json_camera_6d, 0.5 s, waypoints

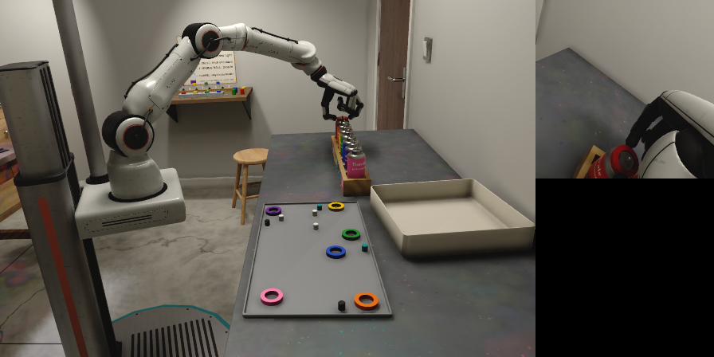R 286 -221 1634, 10 93 36, 99 -7 -10, 24, tips 24 36 154, 24 99 156, 9 62 91, -14 59 81, -31 58 74. Base. Camera 517, -6 -93 -36
{"arm": {"position": [0.286, -0.221, 1.634], "rotation": [0.070, -0.365, 0.929, 0.993, -0.067, -0.101], "gripper": 0.024, "thumb": [0.024, 0.036, 0.154], "index": [0.024, 0.099, 0.156], "middle": [0.009, 0.062, 0.091], "ring": [-0.014, 0.059, 0.081], "little": [-0.031, 0.058, 0.074]}, "base": [0.000, 0.000, 0.000]}

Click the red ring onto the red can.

{"arm": {"position": [0.285, -0.229, 1.629], "rotation": [0.070, -0.364, 0.929, 0.993, -0.067, -0.101], "gripper": 0.024, "thumb": [0.024, 0.034, 0.154], "index": [0.024, 0.099, 0.156], "middle": [0.009, 0.061, 0.096], "ring": [-0.014, 0.058, 0.084], "little": [-0.031, 0.057, 0.075]}, "base": [0.000, 0.000, 0.000]}
